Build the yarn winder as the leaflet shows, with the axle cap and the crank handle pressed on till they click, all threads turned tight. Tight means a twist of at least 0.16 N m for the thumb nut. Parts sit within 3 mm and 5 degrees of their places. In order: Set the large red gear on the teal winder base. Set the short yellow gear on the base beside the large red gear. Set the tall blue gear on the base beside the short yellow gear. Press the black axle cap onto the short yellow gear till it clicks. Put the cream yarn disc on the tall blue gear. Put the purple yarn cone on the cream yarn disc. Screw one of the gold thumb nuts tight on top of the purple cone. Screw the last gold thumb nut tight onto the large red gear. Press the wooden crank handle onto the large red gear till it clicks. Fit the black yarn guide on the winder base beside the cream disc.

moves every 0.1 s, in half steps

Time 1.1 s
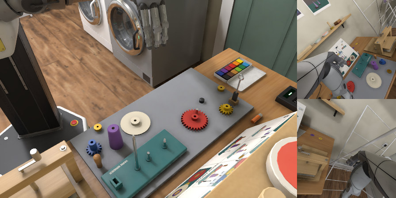C545 R379591319500600500527500404104t509490633i525612635m507613635r489613631e286546325 L498585396500600500473500596104t509510633i525388635m506387635r489387631e490589490

R498498502 L498498502
Li499500500m500502500
Li497500500m499521498r499511501
Li494500500m498547484r499545493
Li493500500m500558458r500563468
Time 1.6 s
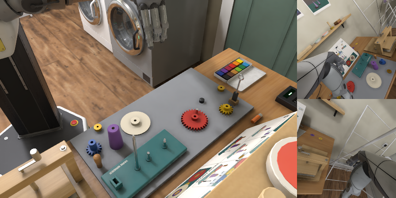C545 R379591319500600500527500404104t509490633i525612635m507613635r489613631e287546325 L498585396500600500473500596088t509510633i520388635m505424626r487418629e490589490

Lm501541454r501554444
Li497500500m502517467r502525450
Lm501504487r501505473
Lm500502493r500500492
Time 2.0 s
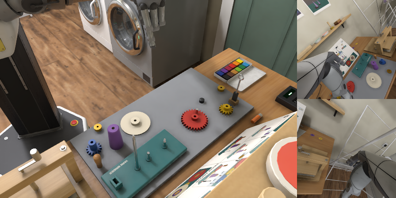C545 R379591319500600500527500404104t509490633i525612635m507613635r489613631e287545325 L498585396500600500473500596074t509510633i516388634m507453585r489457573e490589490

Lt500498501i500503501m500500495r500499497
L502498500500496500500t501494501i500507501
L511502496500488500500t501491501i500510501m500500499r500500499
L523518491500482500500t502490500i500510500
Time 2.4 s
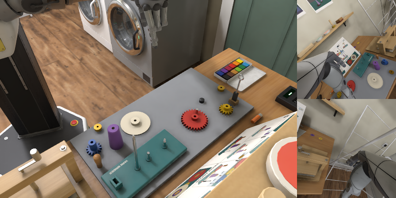C545 R379591319500600500527500404104t509490633i525612635m507613635r489613631e287545325 L500586396499600500468499595063t510504634i516397636m506453580r489456571e490588490

L534540487500480498500t501493500i500510500
L540556487498478498500i500510500
L540562485498478500500t501498499i500511500
L538564486498480500500t501494500i500511500
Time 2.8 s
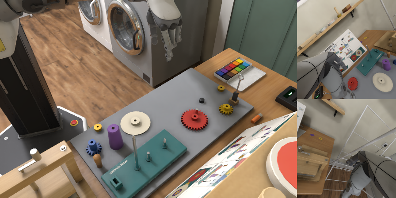C545 R379591319500600500527500404104t509490633i525612635m507613635r489613631e287545325 L509598392499600500453499588049t511497634i516410636m506453580r489457571e489591491

L538564486498482498500t502491500i500511500
L538564486498482498500t502490500i500505500
L538564486500482498500t502490500i500505500
L538566486500482498500t502490500i500504500
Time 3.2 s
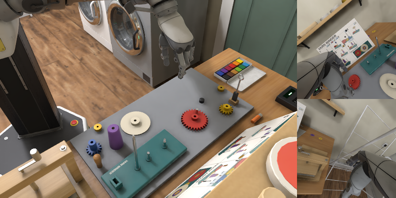C545 R379591319500600500527500404104t509490633i525612635m507613635r489613631e287545325 L517612389499600501442499581033t513485634i516419636m506453580r489457571e489594491

L536566488498482498500t502491500
L534564487498482498500t500502500e501510494
L536564488498482500500t500494499i501511498m500500498r500500499
L536566488498482500500t500501500i500501500m500499500r501500500
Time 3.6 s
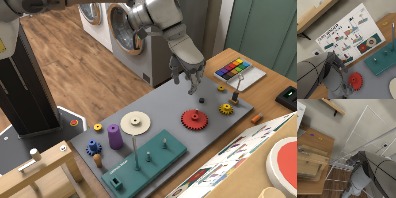C545 R379591319500600500527500404104t509490633i525612635m507613635r489613631e287546325 L526627386499600500432499573023t514479634i517426635m507453579r489457571e489596489

L534568487498480498500t501496500
L532568487498480498500m500500501r500500501
L531568489498478498500
L525558491498480498500
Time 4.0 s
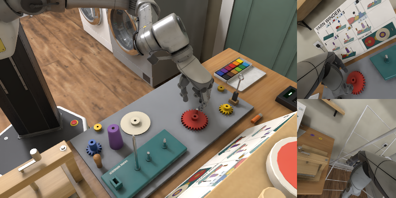C545 R379591319500600500527500404104t509490633i525612635m507613635r489613631e287546325 L532640383500600501423499563024t514478634i517422636m507453580r489457571e490602485

L516546493498484498500
L505528497498488500500
L500510500
hold
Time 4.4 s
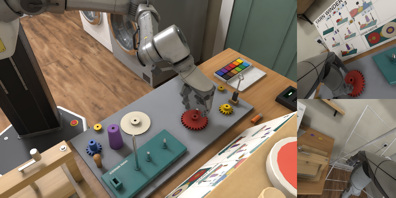C545 R379591319500600500527500404104t509490633i525612635m507613635r489613631e287546325 L535647382500600500417500556024t514477634i517422636m507453580r489457572e489606482

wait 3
L497496503
L497494503
hold
hold
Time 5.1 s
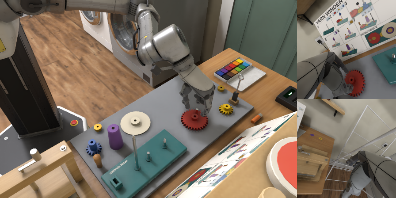C545 R379591319500600500527500404104t509490633i525612635m507613635r489613631e287546325 L535646382500600500417500556024t514477634i517422636m507453580r489457572e489606483

L498500502i499501500
L500518502t501496500i500504500
L500538502t501495500i500506500
L500534502i500506500
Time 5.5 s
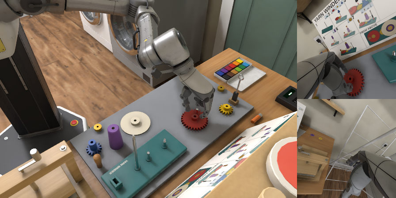C545 R379591319500600500527500404104t509490633i525612635m507613635r489613631e287546325 L535651382500600500417500556019t514474634i517425636m507453580r489457572e488609483

L500522502t501496500i500506500
Lt501497500i500506500
L498500502t500496500i500506500
Lt500496500i500506499
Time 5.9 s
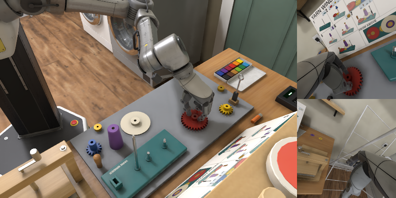C545 R379591319500600500527500404104t509490633i525612635m507613635r489613631e287546325 L535654382500600500417500556012t515470634i517432636m507453580r489457572e488610483

Lt501496500i500501499
Lt501496500
Lt500497499i501506499r500500499
Lt501490497i502514496m500500497r500500497
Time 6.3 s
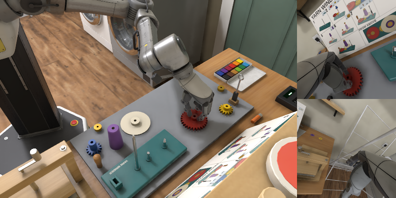C545 R379591319500600500527500404104t509490633i525612635m507613635r489613631e287546325 L535654382500600500417500556008t516467634i517434636m507453580r489457571e488610483

Lt501483494i503521493
L498494502502502498500t501481494m500500496r500500497
L496482501500506500500t501481494i503519493m500500497r500500497
L493466496500510500500t501481494m500500497r500500497
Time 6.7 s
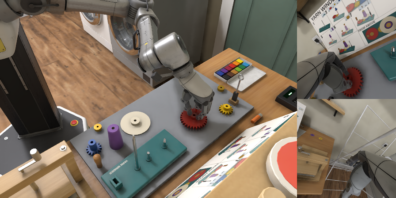C545 R379591319500600500527500404104t509490633i525612635m507613635r489613631e287546325 L535652382500600500419500559007t516467634i517436635m507453576r489457567e488609483

L483450486500520500500t501481494m500500497r500500497
L469440473500528500500t501481494m500500497r500499497
L458442460500532500500t501481494m500500497r500499497
L449450452500534500500t501480494i503518493m500500497r500499497
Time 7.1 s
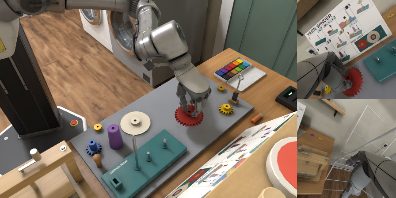C545 R379591319500600500527500404104t509490633i525612635m507613635r489613631e286546325 L528641375501600501433500574007t516467634i517437635m507453572r489456563e491602481

L443458444498534500500t502480494m500500497
L441466442498534502500t502480494m500500497r500499498
L441474442500534502500t501481494m500499497
L443480444500534502500t501481494r500498499
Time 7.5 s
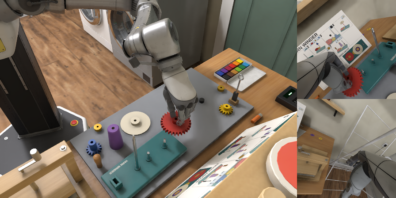C545 R379591319500600500527500404104t509490633i525612635m507613635r489613631e287546325 L518635364500600500451500587007t516467634i517436635m507452569r489455561e494598474

L446492449498534502500t501481494
L454504457498532502500t501481494
L473516473498522500500t502481494
L488522489498512500500t502481494
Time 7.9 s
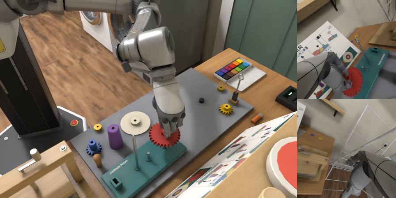C545 R379591319500600500527500404104t509490633i525612635m507613635r489613631e287546325 L509637354501600500472500596007t516467634i517436635m507452568r489453560e495599467

L494516499t502481494
L498504502500502502500t502481494
Lt502481493
L498496502t502481493
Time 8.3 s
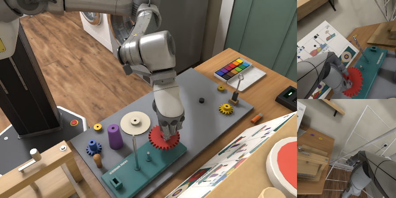C545 R379591319500600500527500404104t509490633i525612635m507613635r489613631e287546325 L509639354500600500473500596007t516467634i517436635m507452568r489453560e495600466

Lt502481494
L500500502498502500500t501481494
L500502500498506500500t501481494
L500506502t502481494
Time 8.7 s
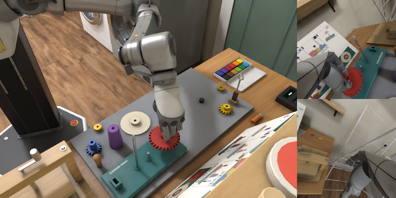C545 R379591319500600500527500404104t509490633i525612635m507613635r489613631e287546325 L509640354500600499476501597007t516467634i517436635m507452568r489453560e494600467

L498508502t502481494
L498508502t502481494
L498506502t502481494
L498508502t502481494
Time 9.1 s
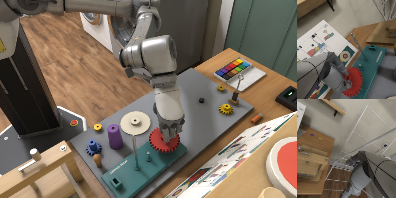C545 R379591319500600500527500404104t509490633i525612635m507613635r489613631e287546325 L509642354500600499476501597007t516467634i517436635m507452568r489453560e494602467

L498508502t502481494
L498508502t502481494
L498508502t502481494
L498508502t502481494
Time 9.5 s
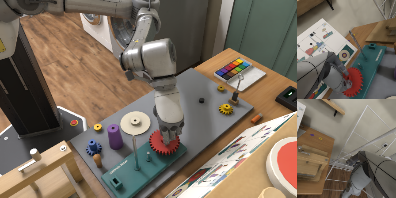C545 R379591319500600500527500404104t509490633i525612635m507613635r489613631e287546325 L509644354500600499476501597007t516467634i517436635m507452568r489453560e494603467

L498508502t502481494
L498508502t502481494
L498508502t502481494
L498508502t502481494
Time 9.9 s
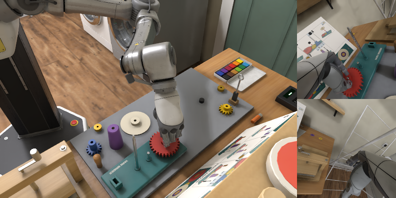C545 R379591319500600500527500404104t509490633i525612635m507613635r489613631e287546325 L509647354500600499476501597007t516467634i517436635m507452568r489453560e493605467

L498508502t502481494
L498508502t502481494
L498506502t502481494
L498502502t502481494
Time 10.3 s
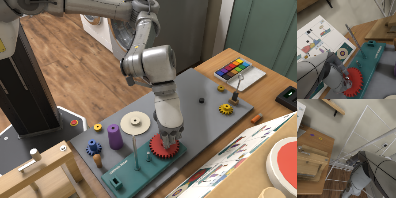C545 R379591319500600500527500404104t509490633i525612635m507613635r489613631e287546325 L509649354500600499476501597007t516467634i517436635m507452568r489453560e493606467

Lt502481494
Lt502481494
Lt502481494
L498498502t501485496i502514495
Lt501495499i501505499
L498496502t500501500i500499500
hold
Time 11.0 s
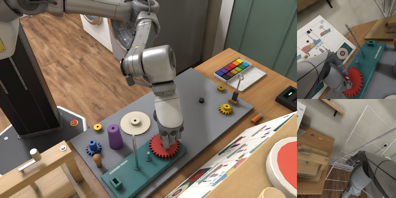C545 R379591319500600500527500404104t509490633i525612635m507613635r489613631e287546325 L509649354500600499476501597010t515469634i517435636m507452568r489453560e493606467

L500494502i500499500
L503476505500498498500t500501500
L513458513501494496500t500503500i500498500
L541458534501488496500t499506500i499492500m500501503r500501503
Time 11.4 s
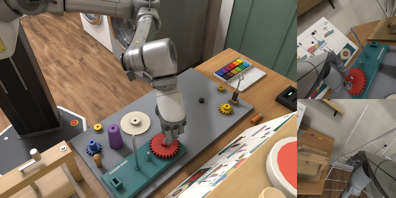C545 R379591319500600500527500404104t509490633i525612635m507613635r489613631e287546325 L511645355501600499474501597011t515470634i517434636m507452568r489453560e494603468

L570472555501484496500t498509500i499488500m500500505r500501506
L586482565501482496500t499506500m500501508r500501506
L592488566503484497500t500502500m500501507r500501506
L590494564503484497500m500499504r500502505
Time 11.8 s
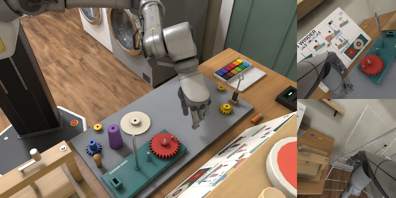C545 R379591319500600500527500404104t509490633i525612635m507613635r489613631e287546325 L531640370503600500461501592024t514477634i516422636m507453576r489455568e493597476

L588498563503484497500m500500502
L590500565503484497500m500500502r500501502
L590502565501484494500m500501503
L588508565503484495500m500500502
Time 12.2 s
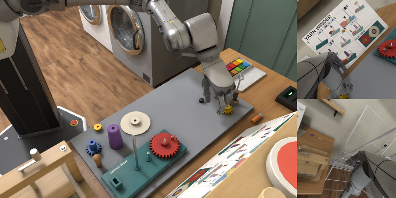C545 R379591319500600500527500404104t509490633i525612635m507613635r489613631e286546325 L550641383505600502451501587023t514477634i516422636m507453579r489457571e492595481

L584514562503484495500m500500502
L565520548503484495500
L542524532503486497500
L519514515
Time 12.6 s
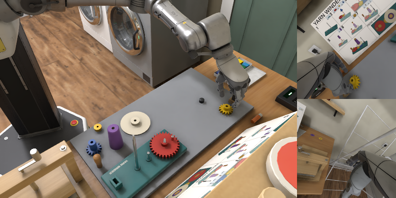C545 R379591319500600500527500404104t509490633i525612635m507613635r489613631e286546325 L563646393506600505442500581023t514477634i516422636m507453580r489457571e492596482

hold
hold
hold
L497520503500500498500t500499500i500503500
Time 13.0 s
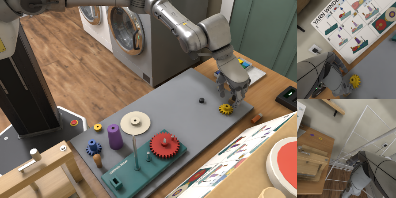C545 R379591319500600500527500404104t509490633i525612635m507613635r489613631e286546325 L563647393507600505442500581023t514477634i516422636m507453580r489457571e492597481

L497538503t501496501i500506500
L498536502e497518493
L498520500t501496500i500506500
L498506500t501494500i500506500
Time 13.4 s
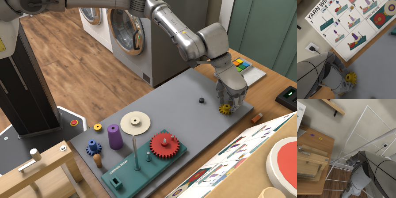C545 R379591319500600500527500404104t509490633i525612635m507613635r489613631e286545325 L563654393507600505442500581015t515472634i516428636m507453580r489457571e491600481

Li500506500
Lt501495500i501506500
Lt501495500i501506500
Lt500499499i500503499
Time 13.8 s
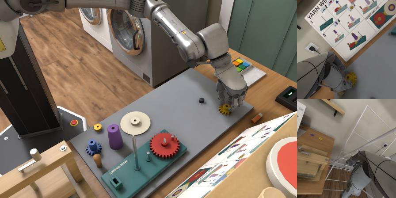C545 R379591319500600500527500404104t509490633i525612635m507613635r489613631e286545325 L563654393508600505442500581008t515468635i517433636m507453580r489457571e491600481

Lt501492498i501509497m500500499r500500499
Lt501484495i502516494m500500496r500500497
Lt502479493i503519492
L496494501t502480493i503519493m500500496r500500497
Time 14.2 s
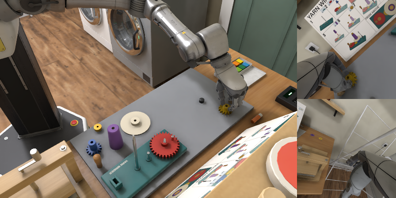C545 R379591319500600500527500404104t509490633i525612635m507613635r489613631e286545325 L563654393507600505442500581006t516467634i517435635m507453577r489457568e491600481

L492478498t502480494m500500497r500500497
L483460492500498498500t502480494m500500497r500500497
L459448474t502481494m500500497r500500497
L434448456t502481494i504520493m500500497r500499497
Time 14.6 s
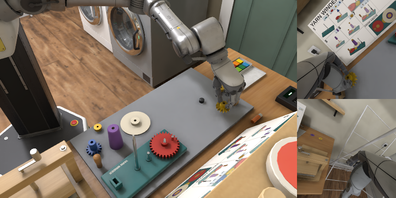C545 R379591319500600500527500404104t509490633i525612635m507613635r489613631e286545325 L559647390508600505441501581006t516466634i517435635m507453574r489456565e491597482

L422456445t502481494m500500497r500499497
L417466442t501481494m500500497r500499497
L415472440t502481494i502520492m500500497r500499498
L413476439t502481494m500499497
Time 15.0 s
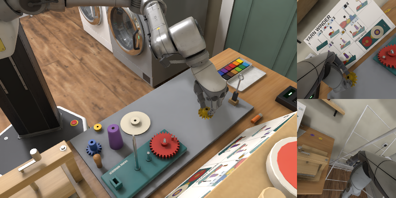C545 R379591319500600500527500404104t509490633i525612635m507613635r489613631e287545325 L540639375509599506441501581006t516466634i518435636m507453569r489455561e493596479

L413478439498498502500t502481494r500498499
L413482439t502481494
L413484439t502481494
L413486439t502481494
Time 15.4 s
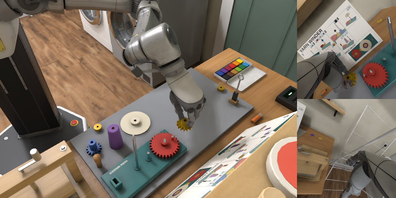C545 R379591319500600500527500404104t509490633i525612635m507613635r489613631e287545325 L524637363508600505440501580007t516466634i518435636m507452568r489453560e494598470

L411490439500500500500t502481494
L411492441t502481494
L411498439500500502500t502481494
L419504443t503481494
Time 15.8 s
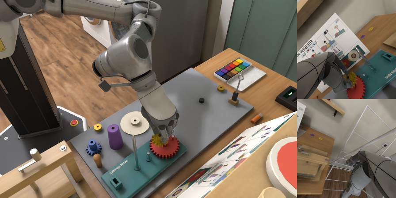C545 R379591319500600500527500404104t509490633i525612635m507613635r489613631e287545325 L503636348508600505440501580007t516466634i518435636m507452568r489453560e495604455

L441518460
L468526480
L485518495
L494504499
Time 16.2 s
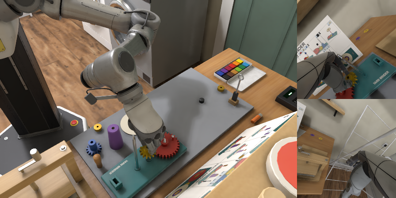C545 R379591319500600500527500404104t509490633i525612635m507613635r489613631e287545325 L497640344508600505440500580007t516466634i518435636m507452568r489453560e493609448

hold
hold
L500498502
L499500504498504500500
L499502506496508499500
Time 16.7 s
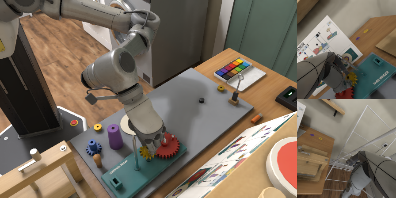C545 R379591319500600500527500404104t509490633i525612635m507613635r489613631e287545325 L497640344508600505441501581007t516466634i518435636m507452568r489453560e493609448

L499506506
L500508502
L498510502
L498510502
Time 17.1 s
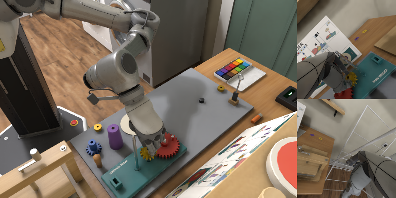C545 R379591319500600500527500404104t509490633i525612635m507613635r489613631e287545325 L497643344508600503443502582007t516466634i518435636m507452568r489453560e493610450

L498508502
L498508502
L498508502
L498508502
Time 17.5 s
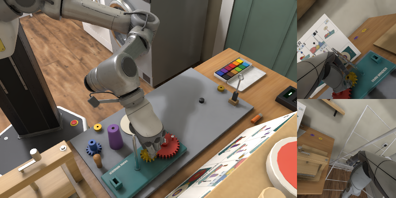C545 R379591319500600500527500404104t509490633i525612635m507613635r489613631e287545325 L497645344508600503443502582007t516466634i518435636m507452568r489453560e492612450

L498508502
L498510502
L498510502
L498508502
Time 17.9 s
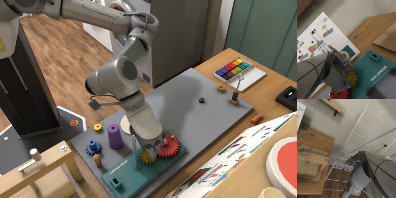C545 R379591319500600500527500404104t509490633i525612635m507613635r489613631e287545325 L497648344508600503443502582007t516466634i518435636m507452568r489453560e492613451

L498508502
L498508502
hold
hold
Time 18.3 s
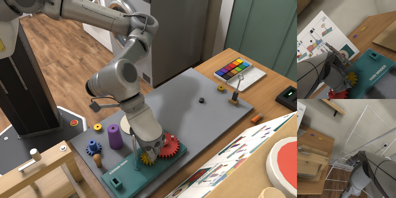C545 R379591319500600500527500404104t509490633i525612635m507613635r489613631e287545325 L497649344508600503443502582007t516466634i518435636m507452568r489453560e491614451

Lt502490498i501510497
L500498502t500501500i500501500
Li500499500
L500494502
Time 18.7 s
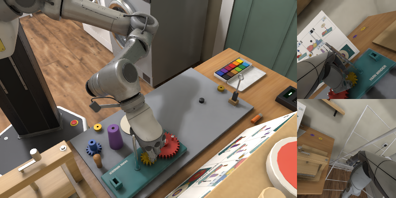C545 R379591319500600500527500404104t509490633i525612635m507613635r489613631e287545325 L497649344508600503443502582009t515468634i518434636m507452568r489453560e491614451

L499478504500504502500t500500499i500499500e507482504
L497460512497508503500t500501500
L492446537494516509500t499505500i499495500m500500501
L485442566493526513500t498508500i499490499m500500502r500502505
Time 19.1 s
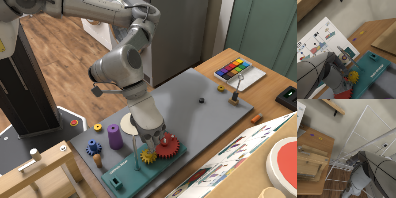C545 R379591319500600500527500404104t509490633i525612635m507613635r489613631e287545325 L496641349504600500450502587014t515471634i517430636m507452568r489453560e494608456

L474444586495532515500t499506500i499492499m500501507r500503507
L461452590494534517500t500502500r500503507
L445462580496534520500m499500507r500501506e487464591
L432468565498532520500m499500506e485490566
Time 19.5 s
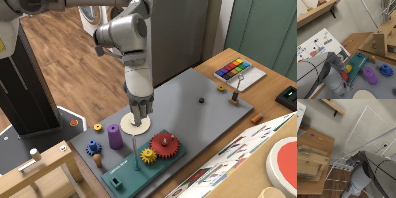C545 R379591319500600500527500404104t509490633i525612635m507613635r489613631e286545325 L486632366491600496473502596021t514475634i516423635m507453576r489457569e493596479

L418478537498532518500i500501500m500501504e491498529
L408490508500534518500m500500502r500500501
L409504477501534521500m500500501
L414518456501532521500
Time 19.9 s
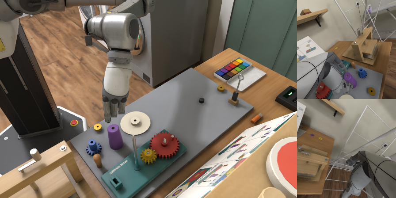C545 R379591319500600500527500404104t509490633i525612635m507613635r489613631e287545325 L467631366478597499497500600020t514474634i517424635m507453579r489456571e492595480

L425536444499532520500e510536418
L437550443500532518500e503558416
L458552460501526515500e496556436
L478544479502518511500
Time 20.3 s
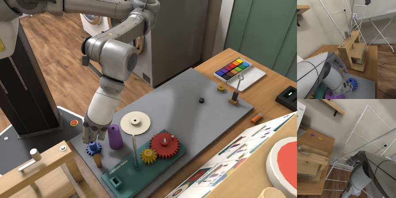C545 R379591319500600500527500404104t509490633i525612635m507613635r489613631e287545325 L456641356467594506517499599020t514474634i517424635m507453580r489456571e494604465

L491526494501510506500
L496508499
hold
hold
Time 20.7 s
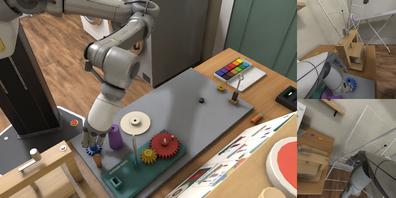C545 R379591319500600500527500404104t509490633i525612635m507613635r489613631e287545325 L456644355465594507520500598020t514474634i517424635m507453580r489456571e493607463

L500520500498500502500t500499500
L500538500t501496500i500504500
L500534502
L500520502t501496500
